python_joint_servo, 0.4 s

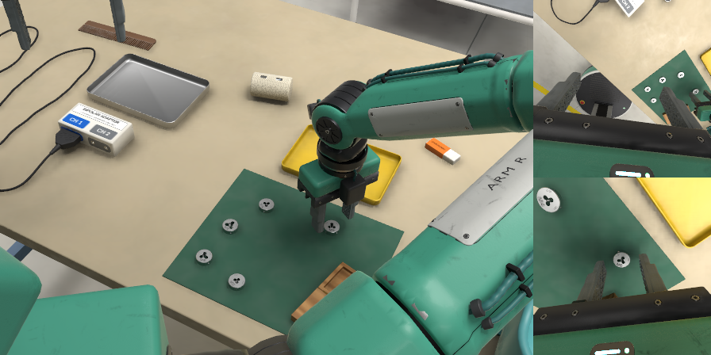R joints -46 122 20 116 99 -55 21, 484 -404 32, -1 0 -100, 35 -94 0, 46. L joints 113 5 -93 69 -68 97 -115, 615 -64 310, 0 0 -100, 0 -100 0, 110. Torso joints 537. Camera -104 -193 784, 67 -12 -73, -16 -99 1
right.servo_j([-0.798, 2.133, 0.353, 2.017, 1.735, -0.955, 0.358])
right.gripper.move(0.046)
left.servo_j([1.968, 0.082, -1.625, 1.206, -1.195, 1.690, -2.005])
left.gripper.move(0.110)
torso.move(0.537)

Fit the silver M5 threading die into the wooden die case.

right.servo_j([-0.835, 2.141, 0.353, 2.009, 1.716, -0.924, 0.370])
